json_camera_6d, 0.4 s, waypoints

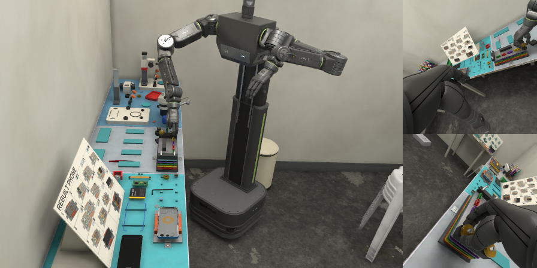R -134 -12 1885, -7 87 49, 6 49 -87, 18, tips 12 23 104, 20 52 105, 6 56 105, -8 36 47, -18 35 43. L 246 -183 1663, -7 87 49, 83 -22 52, 81, tips 13 10 103, 18 -89 104, 3 -90 105, -11 -90 102, -24 -88 86. Base. Camera 1016, 7 -87 -48
{"right": {"position": [-0.134, -0.012, 1.885], "rotation": [0.996, 0.031, 0.086, 0.059, 0.494, -0.867], "gripper": 0.018, "thumb": [0.012, 0.023, 0.104], "index": [0.020, 0.052, 0.105], "middle": [0.006, 0.056, 0.105], "ring": [-0.008, 0.036, 0.047], "little": [-0.018, 0.035, 0.043]}, "left": {"position": [0.246, -0.183, 1.663], "rotation": [-0.559, -0.439, 0.704, 0.826, -0.220, 0.519], "gripper": 0.081, "thumb": [0.013, 0.010, 0.103], "index": [0.018, -0.089, 0.104], "middle": [0.003, -0.090, 0.105], "ring": [-0.011, -0.090, 0.102], "little": [-0.024, -0.088, 0.086]}, "base": [0.000, 0.000, 0.000]}

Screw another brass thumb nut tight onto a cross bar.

{"right": {"position": [-0.136, -0.011, 1.884], "rotation": [0.968, 0.181, -0.172, -0.238, 0.460, -0.855], "gripper": 0.003, "thumb": [0.014, 0.051, 0.094], "index": [0.018, 0.042, 0.101], "middle": [0.005, 0.041, 0.099], "ring": [-0.008, 0.035, 0.047], "little": [-0.018, 0.035, 0.043]}, "left": {"position": [0.247, -0.183, 1.663], "rotation": [-0.559, -0.439, 0.703, 0.826, -0.221, 0.519], "gripper": 0.081, "thumb": [0.013, 0.010, 0.103], "index": [0.018, -0.089, 0.104], "middle": [0.003, -0.090, 0.105], "ring": [-0.011, -0.090, 0.102], "little": [-0.024, -0.088, 0.086]}, "base": [0.000, 0.000, 0.000]}
